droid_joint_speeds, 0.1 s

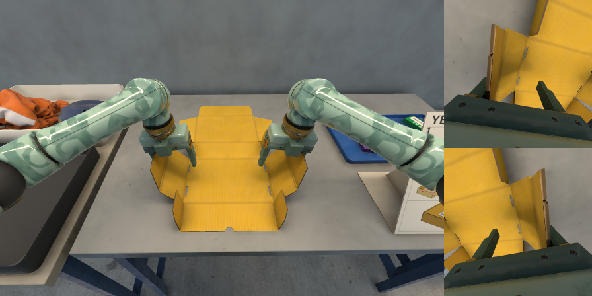R joints 71 34 -65 93 111 -114 90, 511 -156 82, 0 13 -99, 1 -99 -13, 83. L joints 72 29 -66 91 111 -116 95, 509 124 82, -1 -13 -99, 1 -99 13, 83. Torso joints 339. Base. Head 0 46. Camera 146 0 516, 70 0 -72, 0 -100 0

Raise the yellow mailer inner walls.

[0.16, -0.20, -0.10, -0.04, 0.08, -0.06, 0.23, 0.25, 0.13, -0.19, -0.09, -0.05, 0.05, -0.02, 0.18, 0.25, 0.000, 0.000, 0.000, 0.00, 0.00, 0.00]
